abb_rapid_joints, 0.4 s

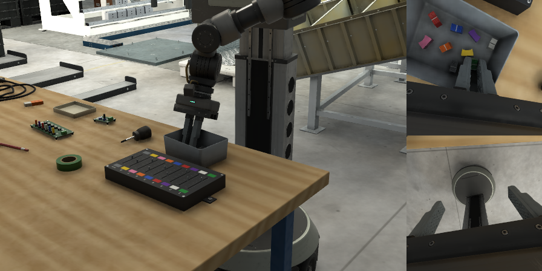R joints 137 16 -106 127 -60 34 -156, 374 -97 343, 0 0 -100, 0 -100 0, 110. L joints 87 12 -115 86 -55 -23 160, 607 97 24, 38 -4 -92, -6 -100 2, 12. Torso joints 744. Camera 1668 761 533, -80 -47 -36, -50 87 -2
T_ROB_R: MoveAbsJ [136.8,15.8,-106.1,126.6,-59.6,34.3,-156.2], vmax, fine, tool0;
T_ROB_R: g_MoveTo 110.0;
T_ROB_L: MoveAbsJ [86.7,12.0,-115.2,86.4,-55.4,-22.6,159.5], vmax, fine, tool0;
T_ROB_L: g_MoveTo 12.3;
Set_torso [744.2];

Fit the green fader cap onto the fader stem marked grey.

T_ROB_R: MoveAbsJ [136.8,15.9,-106.1,126.7,-59.6,34.2,-156.3], vmax, fine, tool0;
T_ROB_L: MoveAbsJ [84.7,13.5,-113.4,89.4,-54.8,-30.8,156.9], vmax, fine, tool0;
